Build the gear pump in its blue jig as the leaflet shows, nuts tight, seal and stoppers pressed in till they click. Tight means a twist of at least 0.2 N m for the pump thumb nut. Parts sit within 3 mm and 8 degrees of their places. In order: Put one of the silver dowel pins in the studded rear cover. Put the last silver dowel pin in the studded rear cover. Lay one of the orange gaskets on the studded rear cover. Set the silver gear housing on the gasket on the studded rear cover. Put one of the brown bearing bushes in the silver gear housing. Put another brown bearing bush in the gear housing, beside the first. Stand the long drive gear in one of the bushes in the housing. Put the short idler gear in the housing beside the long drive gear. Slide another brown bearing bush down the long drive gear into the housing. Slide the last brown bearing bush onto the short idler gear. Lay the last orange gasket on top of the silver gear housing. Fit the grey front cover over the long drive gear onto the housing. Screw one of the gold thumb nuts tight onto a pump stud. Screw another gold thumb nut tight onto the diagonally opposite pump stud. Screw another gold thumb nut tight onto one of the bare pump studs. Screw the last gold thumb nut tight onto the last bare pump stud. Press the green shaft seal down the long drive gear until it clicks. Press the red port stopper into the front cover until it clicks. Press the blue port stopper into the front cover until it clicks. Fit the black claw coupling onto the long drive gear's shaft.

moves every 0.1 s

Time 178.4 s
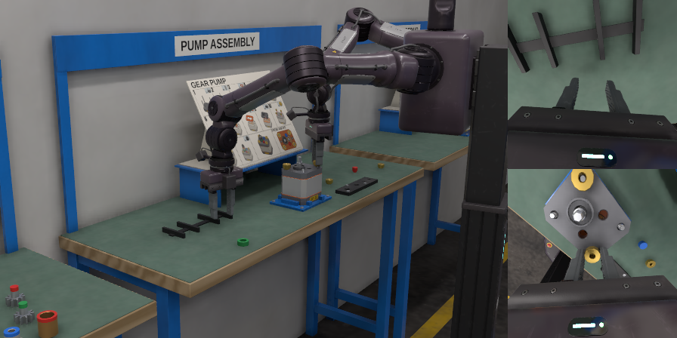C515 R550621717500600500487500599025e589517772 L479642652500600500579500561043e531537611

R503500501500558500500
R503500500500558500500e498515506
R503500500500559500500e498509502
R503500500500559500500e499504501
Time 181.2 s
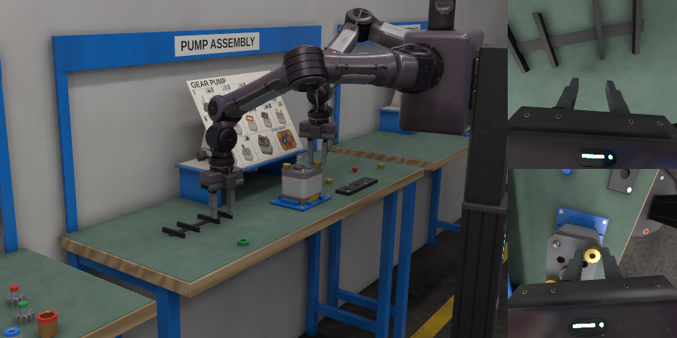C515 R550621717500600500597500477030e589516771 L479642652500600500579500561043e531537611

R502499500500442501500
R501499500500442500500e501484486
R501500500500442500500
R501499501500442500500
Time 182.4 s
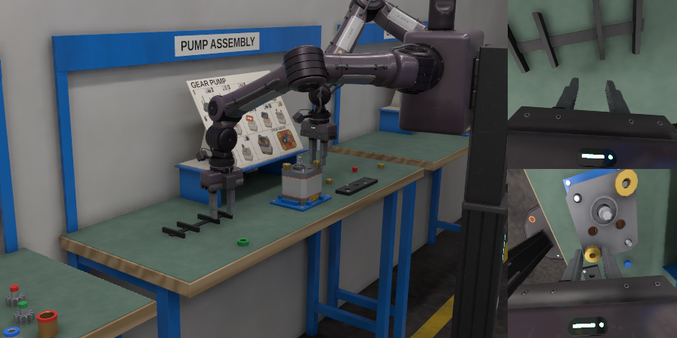C515 R551621717500600500425500566030e592500758 L479642652500600500579500561043e531537611

R501499500500441500500e499501499
R502500500500441500500e499501498
R502499500500442500500e499502499
R501499500500442500500e499501499
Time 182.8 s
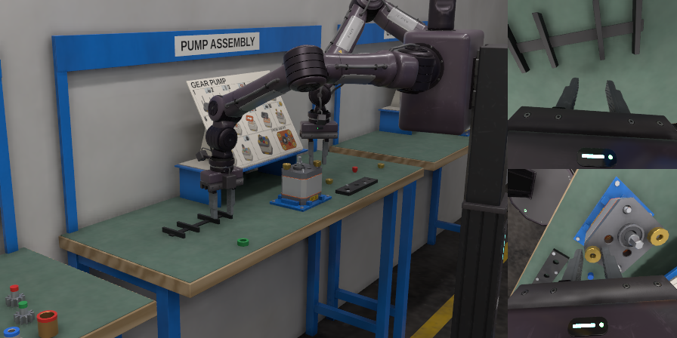C515 R551621717500600500401500483030e592500758 L479642652500600500579500561043e531537611

R501499501500442500500e499500497
R502499501500446500470
R502500501500466500500
R502500500500488500500
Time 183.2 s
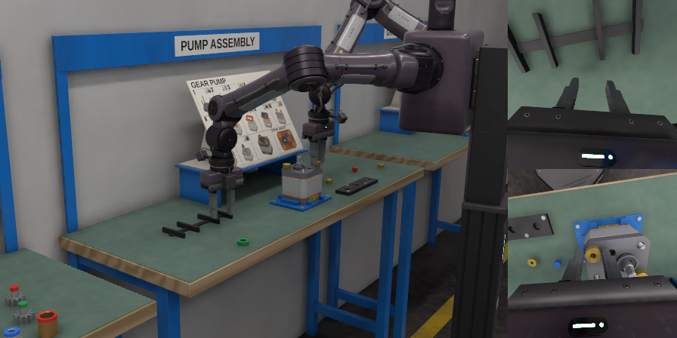C515 R551621717500600500438500422026e592498755 L479642652500600500579500561043e531537611

hold
R502499501
hold
hold
R502499501500524500500
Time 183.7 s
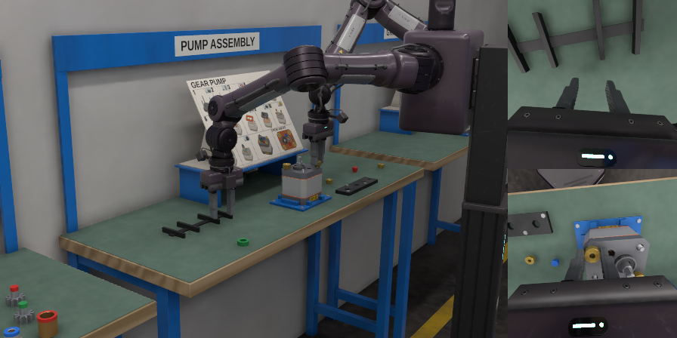C515 R550621717500600500435500424025e592498755 L479642652500600500579500561043e531537611

R502499501500549500500
R502499501500558500500
R502499501500558500500
R502499501500558500500
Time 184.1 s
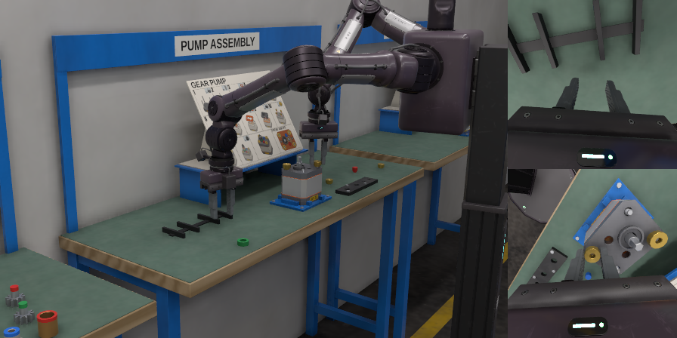C515 R550621717500600500400500500025e591504762 L479642652500600500579500561043e531537611

R502500501500558500500
R502500501500559500500
R502500501500559500500e496517510
R502500501500558500500
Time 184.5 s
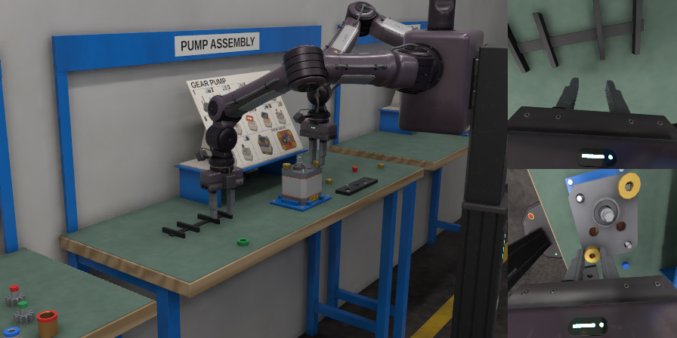C515 R550621717500600500437500578025e589512768 L479642652500600500579500561043e531537611

R502500501500558500500
R502500501500558500500
R502500501500558500500e498516508
R502500501500559501500
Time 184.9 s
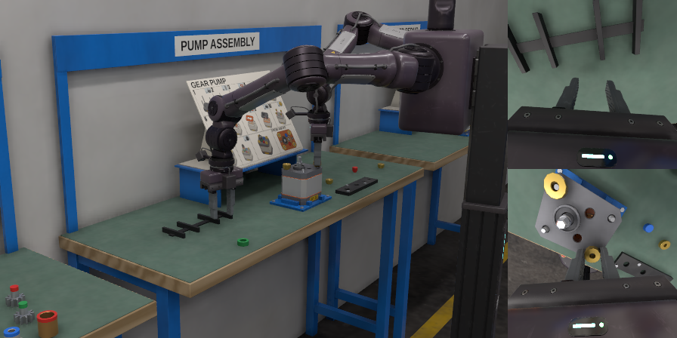C515 R550621717500600500520500598025e588519773 L479642652500600500579500561043e531537611

R502500500500559501500
R502500500500558500500e498511503
R502500500499558500500e499503500
R502500500499558500500e500500500
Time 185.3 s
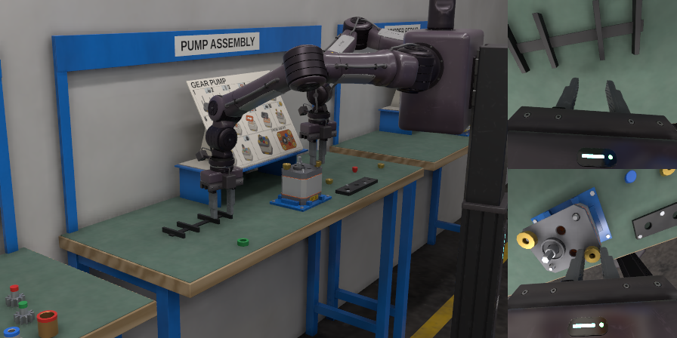C515 R550621717500600500589500546025e588524775 L479642652500600500579500561043e531536611

R502500501500558500500e499501498
R502500501500559500500e499502499
R502500501500559500500e499502499
R502500500500558500500e499502499
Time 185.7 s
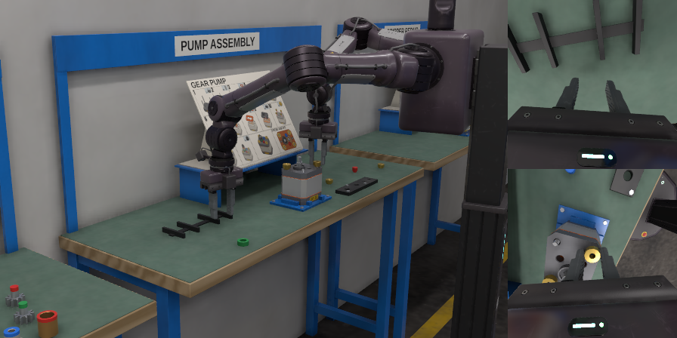C515 R550621717500600500592500461025e588524775 L479642652500600500579500561043e531537611

R502500500500558500500e499502499
R502500500500559500500e499499498
R502500500500559500500e499501499
R502500501500558500500
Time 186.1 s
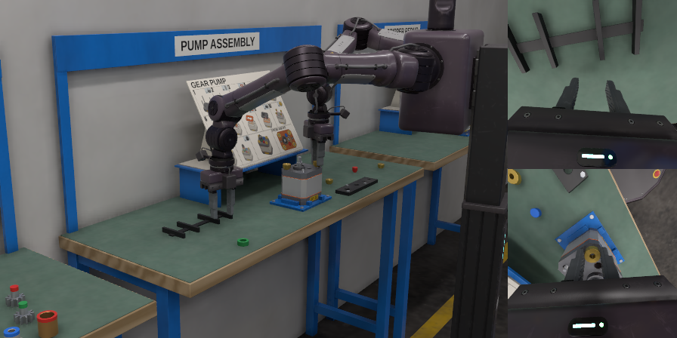C515 R550621717500600500528500404025e588524775 L479642652500600500579500561043e531537611

R502500501500554500510
R502500501500534500506e499508501
R502500501500512500500
hold
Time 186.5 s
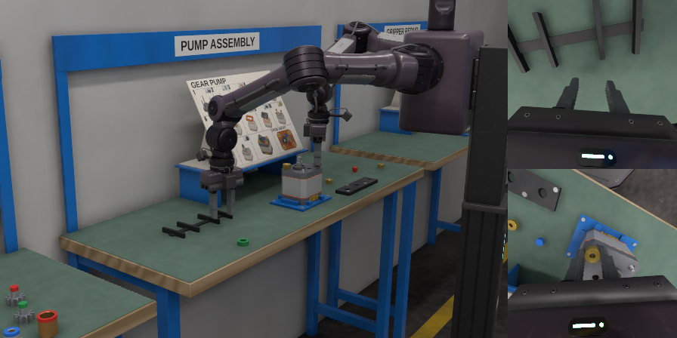C515 R550621717500600500487500401025e588527776 L479642652500600500579500561043e531537611

hold
hold
R501499500500496501500
R501499500500475501500
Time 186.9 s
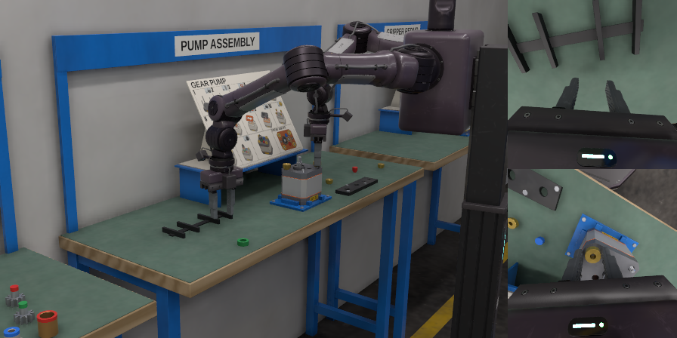C515 R551621717500600500494500400031e588527776 L479642652500600500579500561043e531537611

R501499500500453500500
R501499500500444500500e499485491
R502499500500442500500
R502498500500442500500
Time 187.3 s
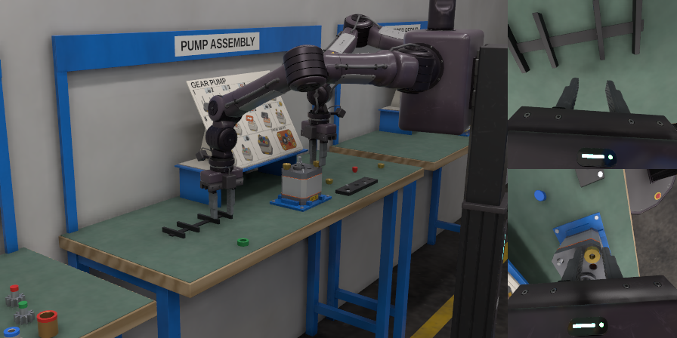C515 R551621717500600500571500429031e588521774 L479642652500600500579500561043e531537611

R501499500500442500500e501484492
R501499501500442500500
R502499501500441500500e501483489
R502499500500441500500
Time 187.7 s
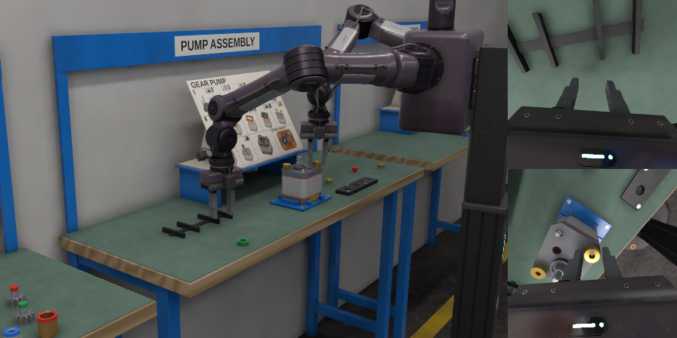C515 R551621717500600500599500510031e589514770 L479642652500600500579500561043e531537611

R502499500500442500500e502484487
R501499501500442500500
R501499501500442500500e502484485
R501499500500442501500
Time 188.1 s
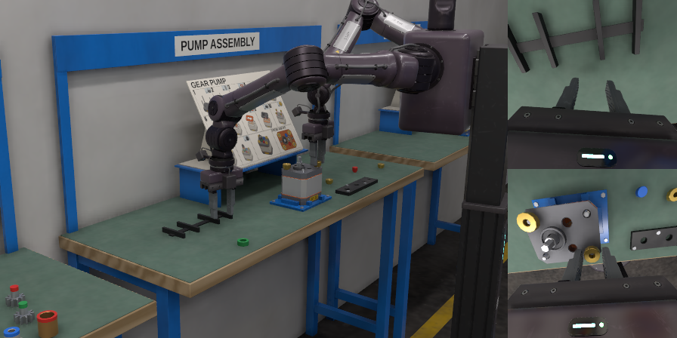C515 R551621717500600501555499583031e590507764 L479642652500600500579500561043e531537611

R502500500499442500500
R502500501500441500500e503486483
R501499501500441500500e503489486
R501499500500442500500e500497495
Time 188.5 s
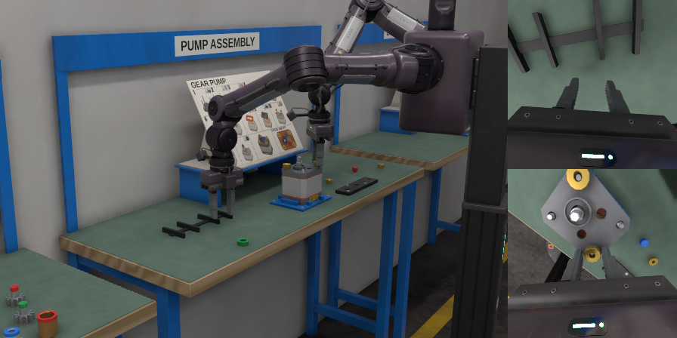C515 R551621717500600501470500595031e591501758 L479642652500600500579500561043e531537611

R501499500500442500500e499500499
R501499501500442500500e499501500
R502500501500442500500e499502500
R502499501500442500500e500500498
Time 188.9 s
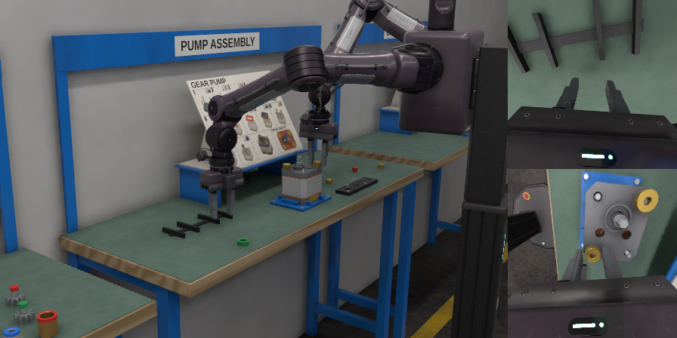C515 R551621717500600501407500537031e591500758 L479642652500600500579500561043e531537611

R501499501500442500500e500500498
R501499500500442500500e499502500
R502500500500442500500e498504502
R502500500500442500500e499500498
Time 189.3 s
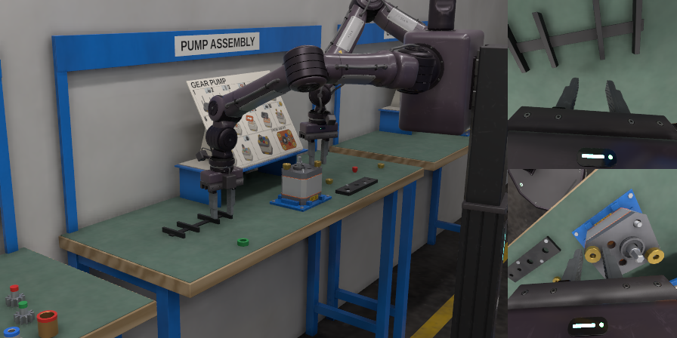C515 R551621717500600500412500452031e592500758 L479642652500600500579500561043e531537611

R501499501500445500470
R501499501500466500500
R502499499500488500500
hold
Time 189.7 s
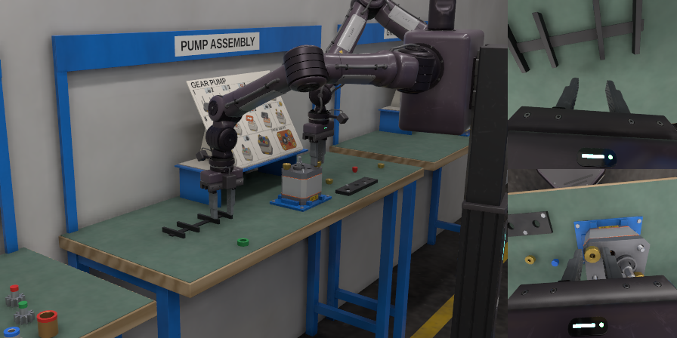C515 R551621717499600500439500421030e592498755 L479642652500600500579500561043e531537611

hold
R501500501
hold
hold
R501500501500525500500
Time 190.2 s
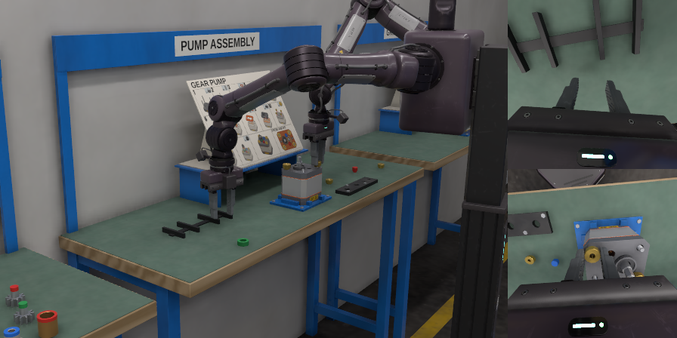C515 R551621717500600500436500424025e592498755 L479642652500600500579500561043e531537611

R501500501500550500500
R502500501500558500500
R502500501500558500500
R502500501500558500500
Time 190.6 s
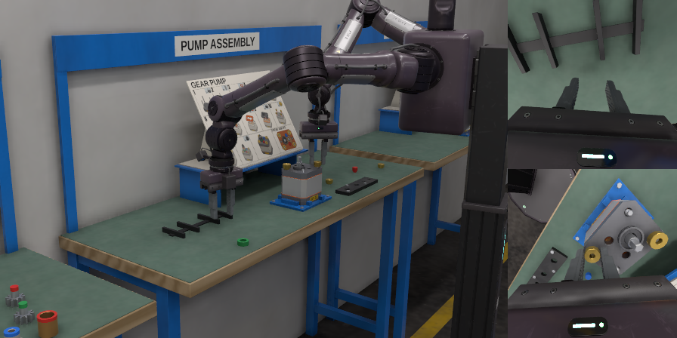C515 R550621717500600501400500500025e590504762 L479642652500600500579500561043e531537611

R502500501500559500500
R502500501500559500500
R502500501500558500500e496517511
R503500501499558500500
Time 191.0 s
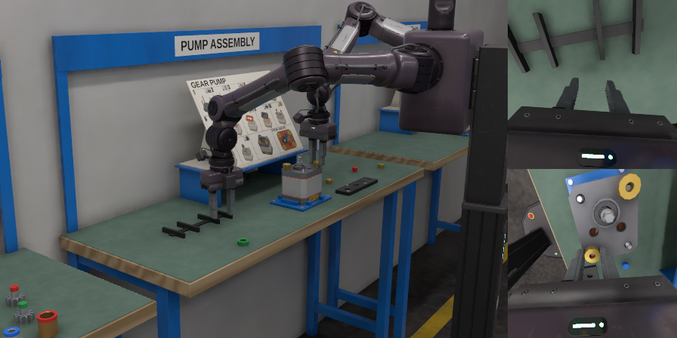C515 R550621717500600500437500578025e589512768 L479642652500600500579500561043e531537611

R503500501500558500500
R503500501500558500500
R503500501500559500500e498516507
R503500500500559499500
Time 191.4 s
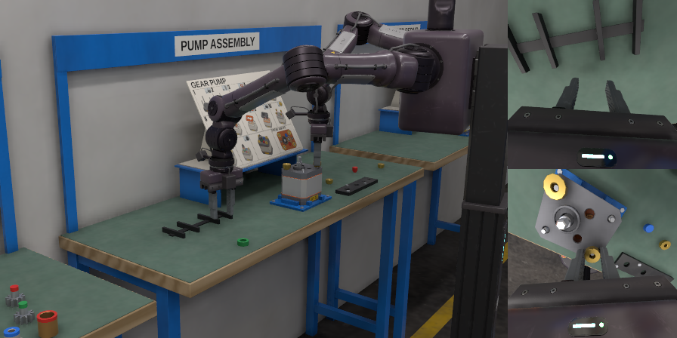C515 R550621717500600500520500598025e588519773 L479642652500600500579500561043e531537611

R503500500499558499500
R503500500499558500500e499515506
R503500500500558500500e499504500
R503500500500558500500e499502499
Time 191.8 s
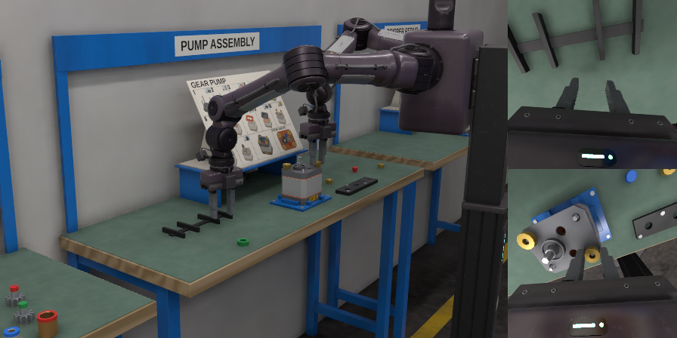C515 R550621717500600500589500546025e588524775 L479642652500600500579500561043e531537611

R503500500500558500500e499500498
R502500500500558500500e499499498
R502500500500558500500e499500498
R502500500500559500500e499501499
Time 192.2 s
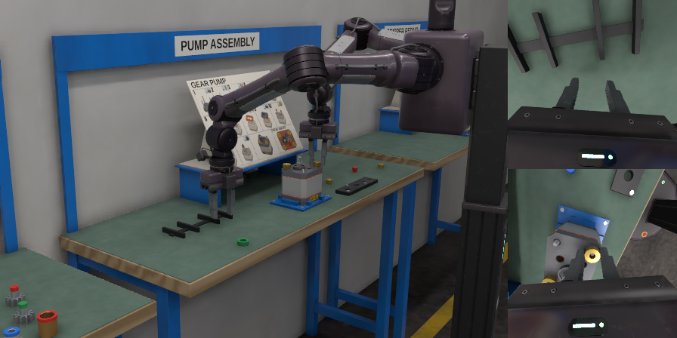C515 R551621717500600500592500461025e588524775 L479642652500600500579500561043e531537611

R502500500500559500500e499501499
R502500500500558500500e499501499
R502500500500558500500e499502499
R501500500499558500500
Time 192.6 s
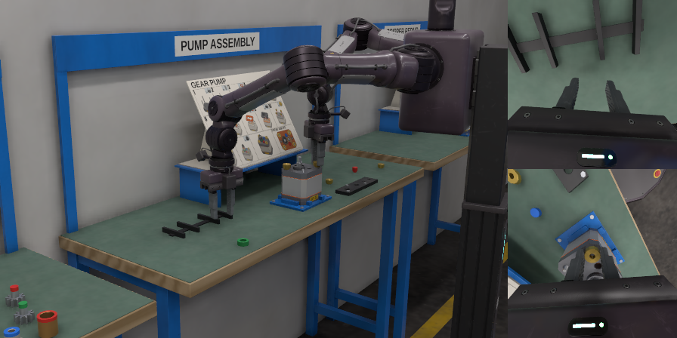C515 R551621717500600500528500404025e588524775 L479642652500600500579500561043e531537611

R501500500499555500510e498512501
R501500500500534500505
R501500501500512500500
hold
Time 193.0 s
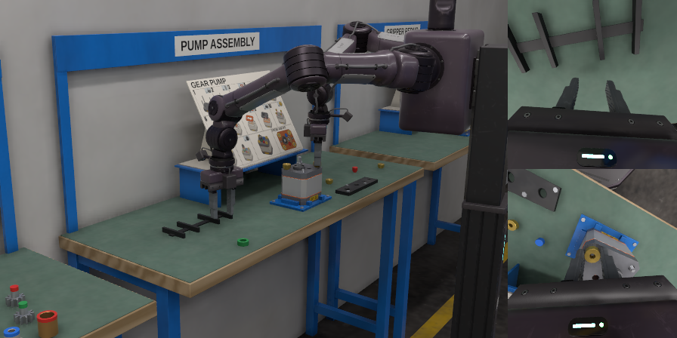C515 R551621717500600500486500401026e588527776 L479642652500600500579500561043e531537611

hold
hold
R502499500500496500500
R502499500500475500500
